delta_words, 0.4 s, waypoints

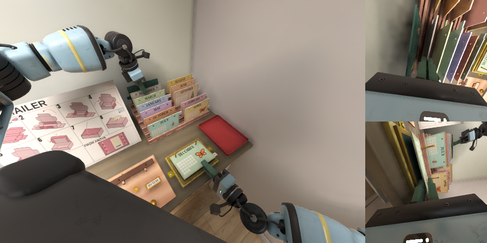R 88 479 208, -57 12 81, -8 -99 9, 11. L -190 330 514, 15 98 14, 56 3 -83, 3. Base. Head 22 47. Camera 515, 0 73 68, 100 0 0

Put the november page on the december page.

R right 2 down 1 near 3 tipaway 0 open 7 L up 4 tipnear 1 tipright 1 close 3 B500500500 E499500
